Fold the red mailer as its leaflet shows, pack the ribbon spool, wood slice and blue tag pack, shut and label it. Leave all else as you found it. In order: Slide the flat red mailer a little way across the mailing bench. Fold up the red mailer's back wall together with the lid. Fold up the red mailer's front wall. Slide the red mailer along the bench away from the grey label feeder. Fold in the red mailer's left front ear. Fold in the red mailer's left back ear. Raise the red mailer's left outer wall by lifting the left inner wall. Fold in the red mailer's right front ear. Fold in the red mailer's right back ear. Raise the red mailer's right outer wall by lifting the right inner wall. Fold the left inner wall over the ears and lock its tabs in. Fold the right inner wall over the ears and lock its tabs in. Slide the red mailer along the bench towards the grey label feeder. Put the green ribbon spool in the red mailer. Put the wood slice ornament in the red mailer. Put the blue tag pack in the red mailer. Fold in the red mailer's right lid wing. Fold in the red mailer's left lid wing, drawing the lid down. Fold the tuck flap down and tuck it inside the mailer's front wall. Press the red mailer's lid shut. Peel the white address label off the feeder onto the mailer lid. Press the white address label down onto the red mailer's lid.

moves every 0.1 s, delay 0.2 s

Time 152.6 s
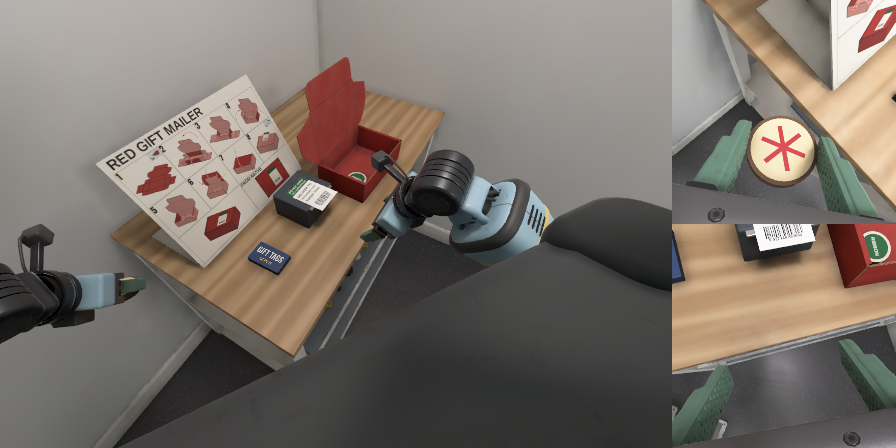C551 R521617346471587541553479582090e600603294 L402619309493585553599500513055e367561215 E475552

B506469522
B506467523
B506465525
B507463526
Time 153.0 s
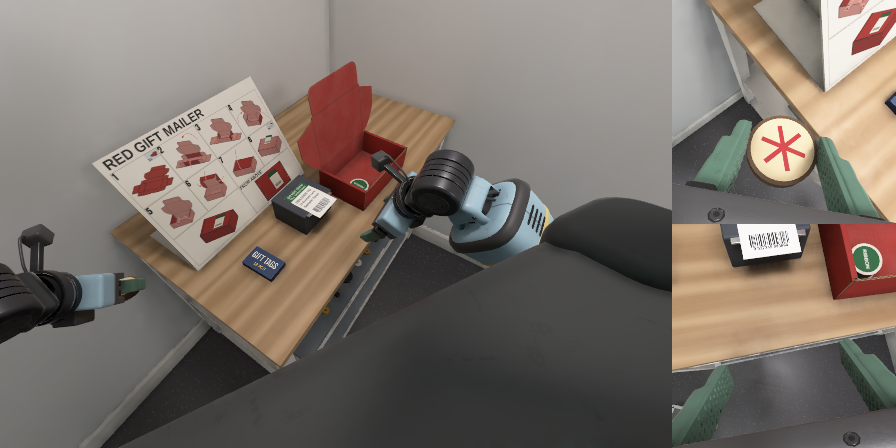C551 R521617346471587541553479582090e600603293 L402619309493585553599500513055e366561215 E475552

B507462526
B507462526
B507463526
B507465525
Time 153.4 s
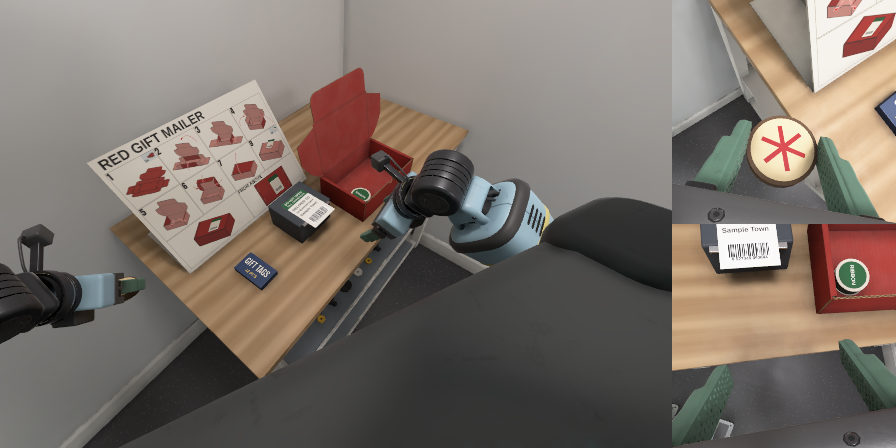C552 R521617346471587541553479582090e600603295 L402619309493585553599500513055e368561214 E475552

B506467524
B505469522
B505471520
B505474517
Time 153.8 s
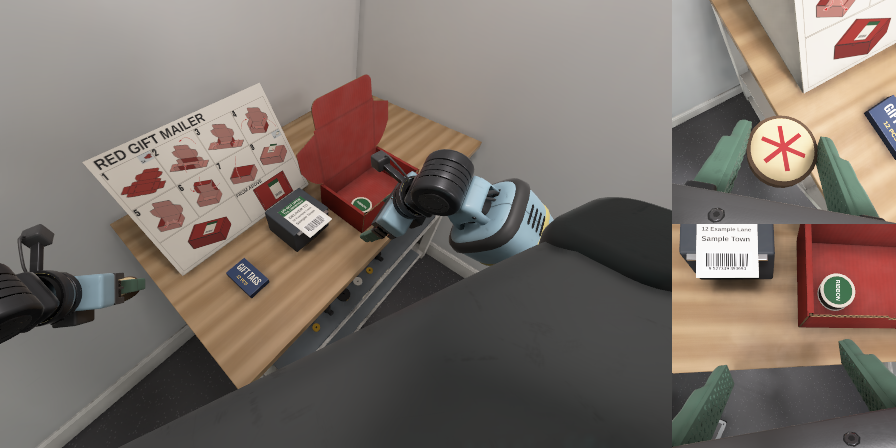C552 R521617346471587541553479582090e600603293 L402619309493585552599500513055e366561215 E475552

B504478515
B503483513
B502487509
B501491506
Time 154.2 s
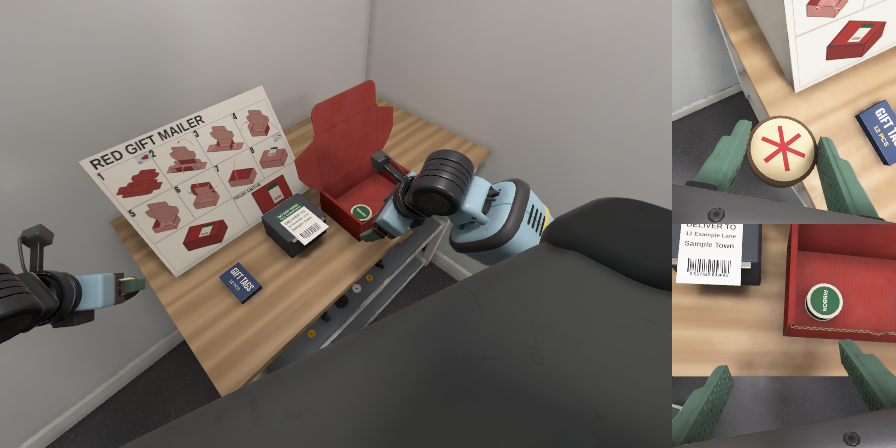C552 R521617346471587540553479582090e600603293 L402619309493585552599500513055e367561214 E475552

hold
B500498501
B501496500
B502493501
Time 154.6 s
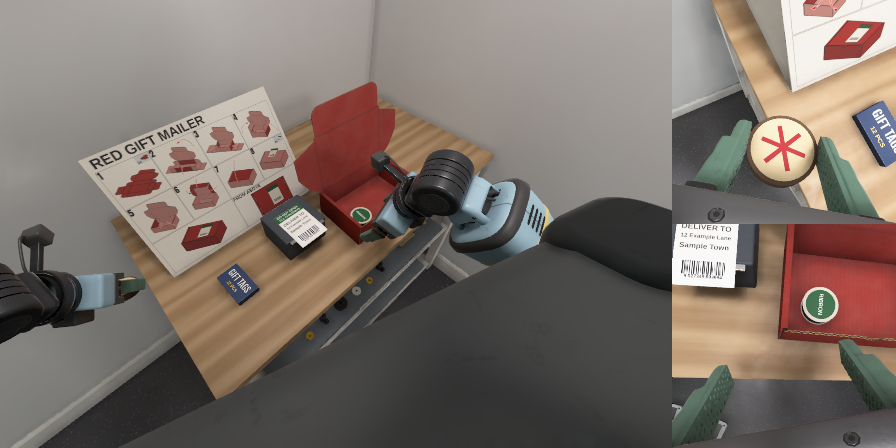C551 R521617346471587541553479582090e601603295 L402619309493585552599500513055e368561214 E475552

B503489501
B504484502
B505481502
B505479502
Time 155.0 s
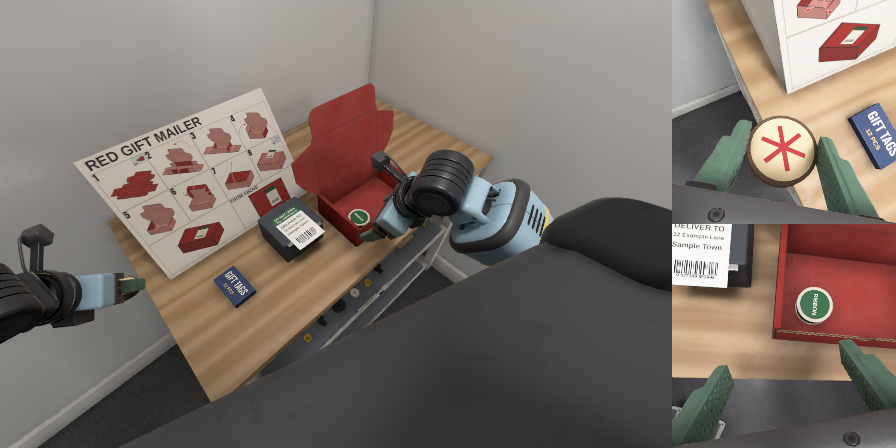C551 R521617346471587541553479582090e600603294 L402619309493585553599500513055e367561214 E475552

B506476502
B507473503
B508470504
B508468504
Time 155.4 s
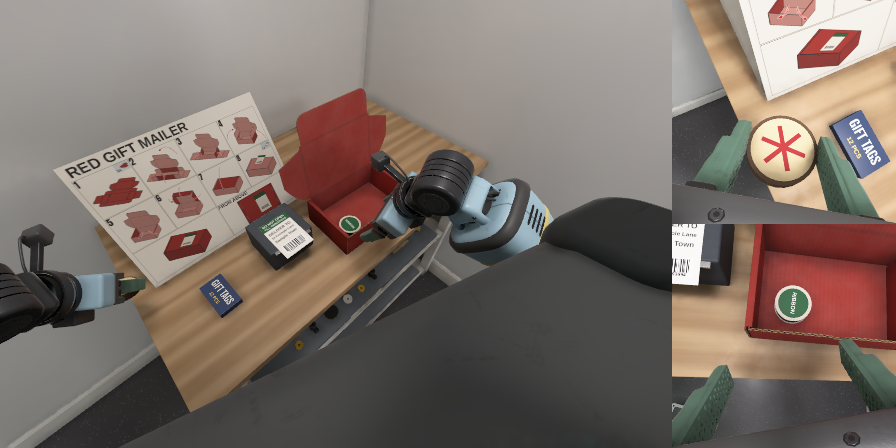C551 R521617347471587541553479582090e600603294 L402619309493585553599500513055e367561214 E475552

B508466503
B509465503
B509464504
B509463504
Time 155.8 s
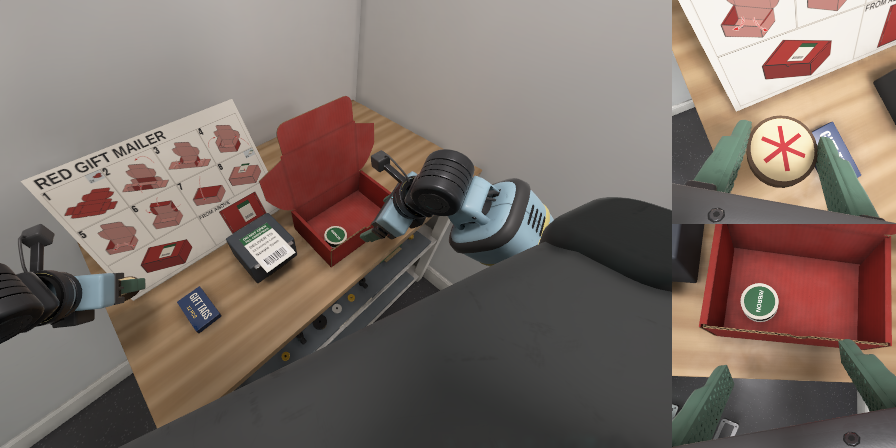C551 R521617346471587541553479582090e599603294 L402619309493585553599500513055e366561213 E475552

B510462504
B510461504
B510460504
B510461504
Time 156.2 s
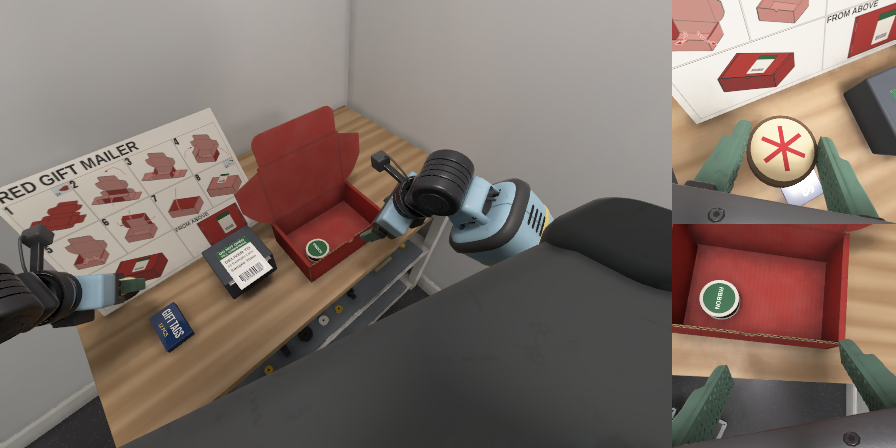C551 R521617347471587541553479582090e599603293 L402619309493585553599500513055e366561213 E475552

B510462504
B509463504
B509464504
B509465504
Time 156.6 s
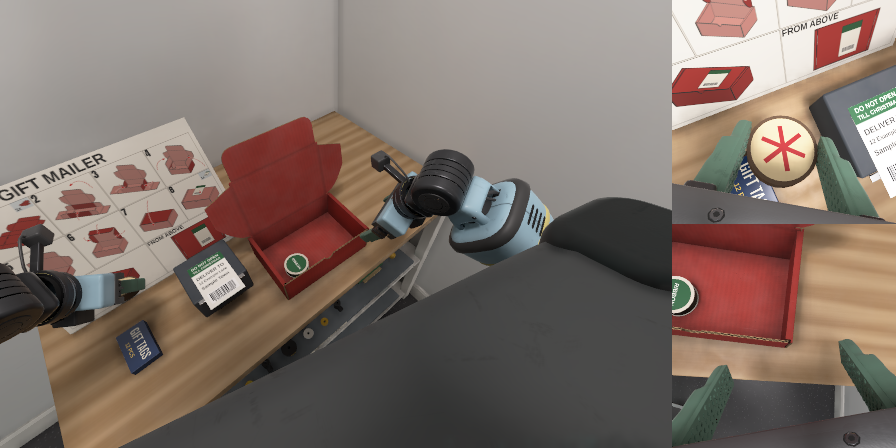C552 R521617346471587541553479582090e601603295 L402619309493585552599500513055e368561214 E475552

B508467504
B507470503
B507472503
B507474503
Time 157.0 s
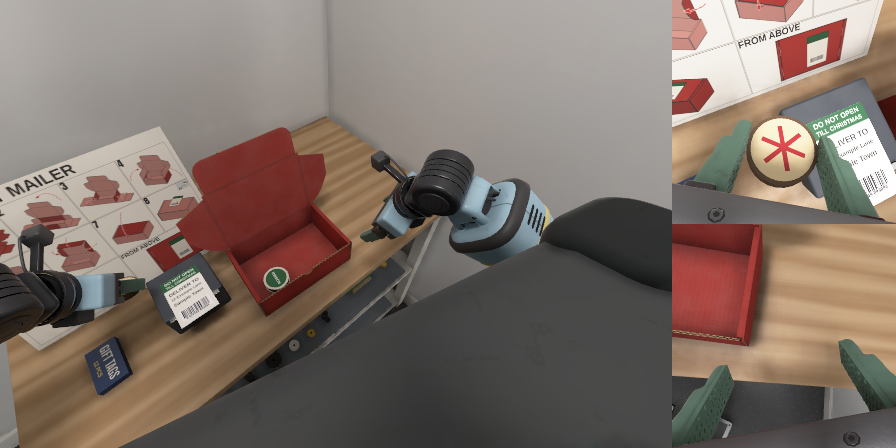C552 R521617346471587541553479582090e599603293 L402619309493585552599500513055e366561213 E475552

B506477503
B505480502
B504483501
B503487501
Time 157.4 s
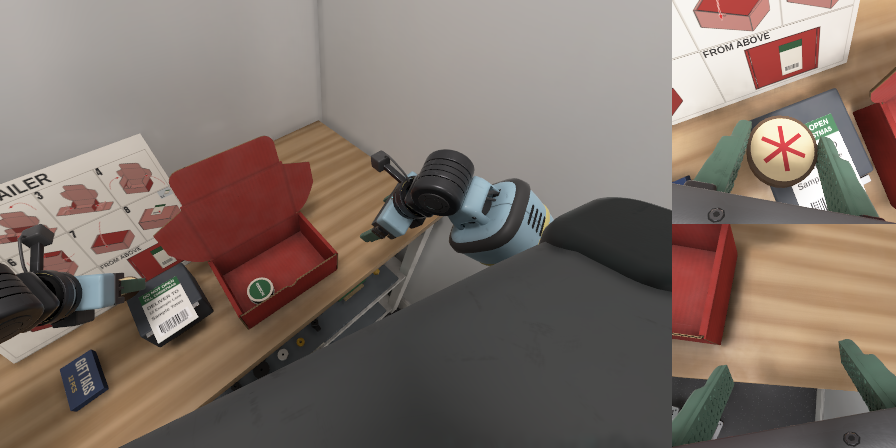C552 R521617346471587541553479582090e600603294 L402619309493585552599500513055e367561213 E475552

B502490501
B502494501
hold
hold
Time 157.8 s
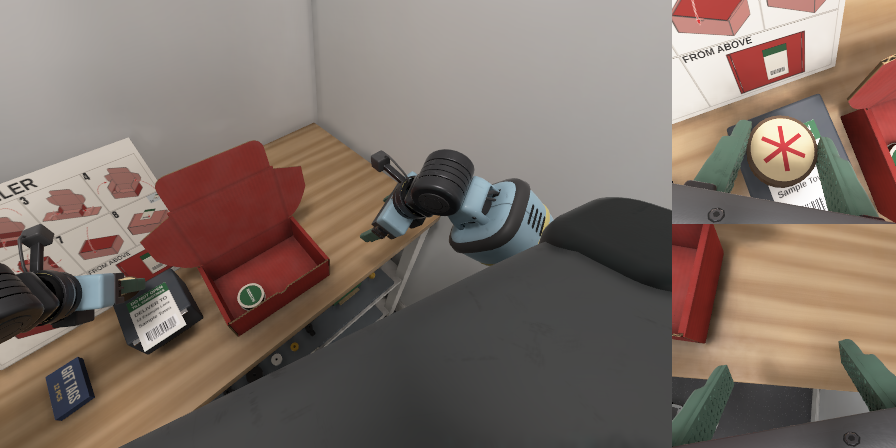C552 R521617346471587541553479582090e600603294 L402619309493585552599500513055e367561214 E475552

hold
hold
hold
hold
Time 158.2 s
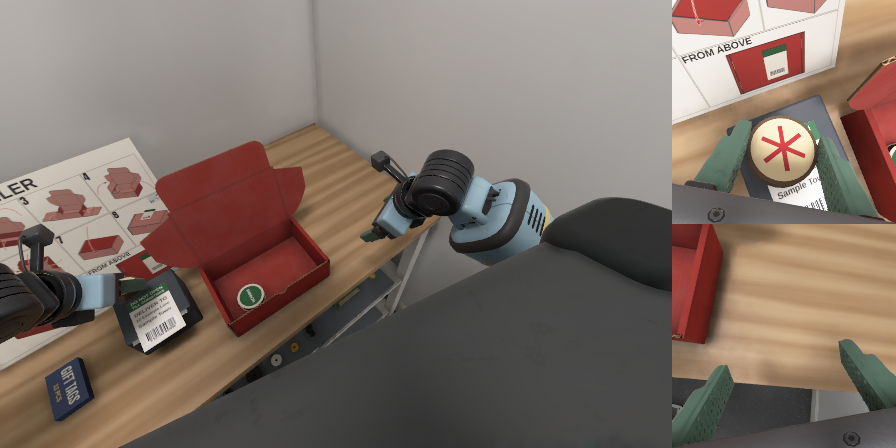C551 R521617346471587541553479582090e601603295 L402619309493585553599500513055e368561215 E475552

hold
L508501497497493499500
L517501495494486498500
L522502494492483497500
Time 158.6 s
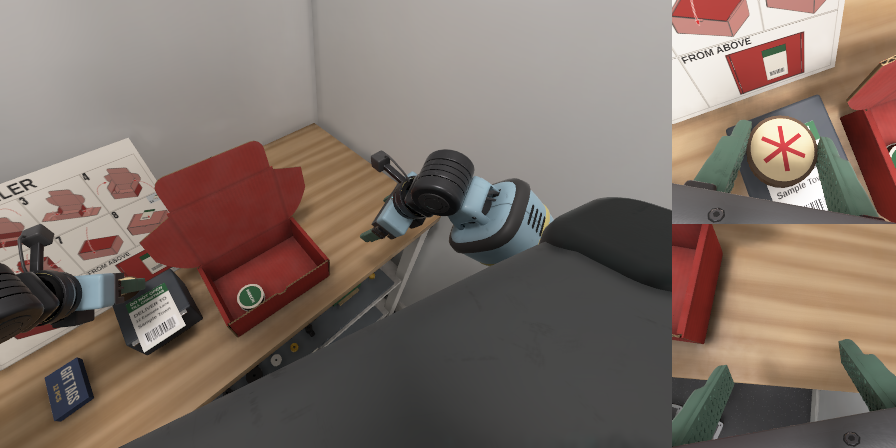C551 R521617346471587541553479582090e601603295 L403619308492586551599500517055e368561216 E475552

L522502493492482497500
L521502494493482497500
L521501496493483497500
L521502498492483497500
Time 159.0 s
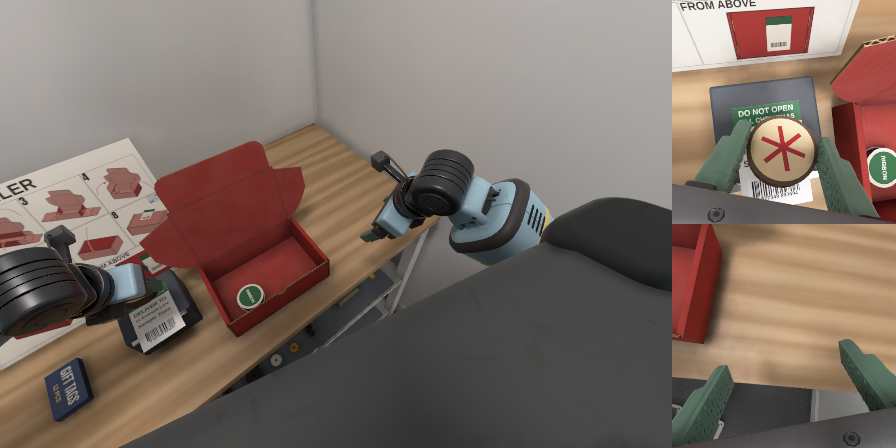C551 R521617346471587541553479582090e601603295 L413620306484591538591498542055e372565226 E475552

L523502501493484498500e516503530
L529501509496490499500
L535500518
L539500527501499501500
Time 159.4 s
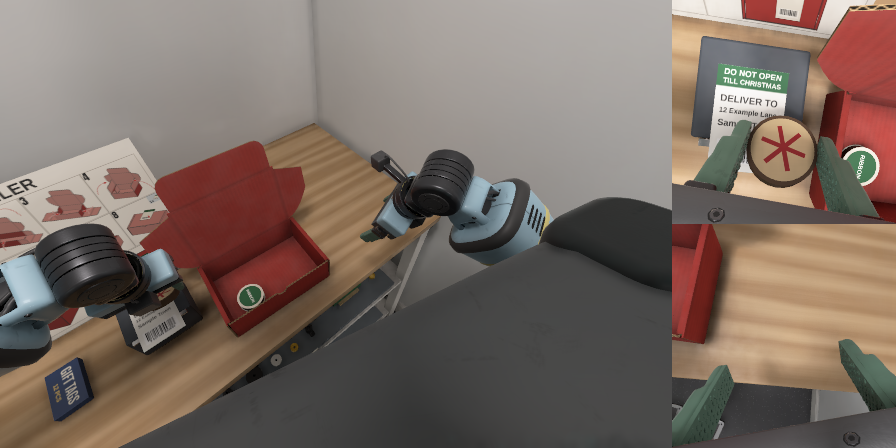C551 R521617346471587541553479582090e601603295 L422620306481595526580500560055e377566236 E475552

L539500533502500501500
L536502534502500501500e533501534
L530505529502500501500e530500528
L522511524503501501500
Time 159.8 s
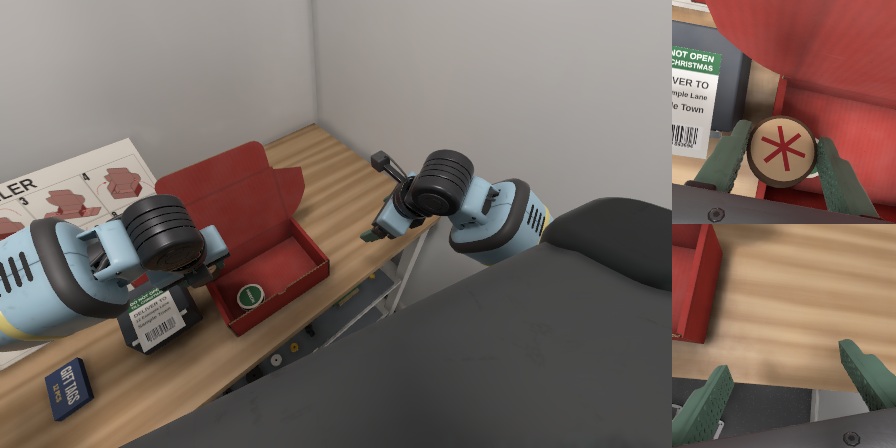C551 R521617346471587541553479582090e600603295 L438621318480594526579500561055e390569252 E475552

L514518518504501502500
L507528514505500503500
L504536513505500503500
L502535509503500502500
